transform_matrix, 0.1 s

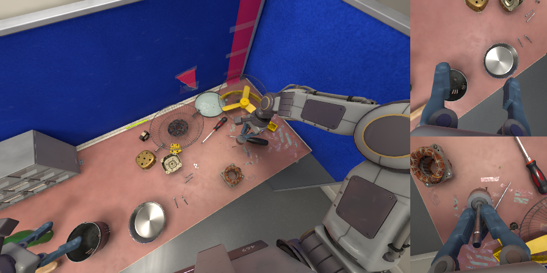R 406 -249 193, -4 25 -97, 98 19 1, 7. L 240 342 306, 36 -22 -91, -62 -78 -5, 72. Base. Head -17 66. Camera 217 -17 714, 39 -12 -91, -29 -96 0
right matrix: -0.191 0.981 -0.041 0.406 0.948 0.195 0.253 -0.249 0.256 0.010 -0.967 0.193; gripper: 0.007
left matrix: 0.698 -0.622 0.356 0.240 -0.583 -0.781 -0.223 0.342 0.417 -0.052 -0.908 0.306; gripper: 0.072
base: 0.000 0.000 0.000
head: -0.292 1.149

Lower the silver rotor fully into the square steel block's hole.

right matrix: -0.197 0.979 -0.051 0.356 0.945 0.203 0.255 -0.218 0.260 0.002 -0.966 0.193; gripper: 0.000
left matrix: 0.697 -0.622 0.357 0.240 -0.583 -0.781 -0.222 0.342 0.417 -0.053 -0.907 0.307
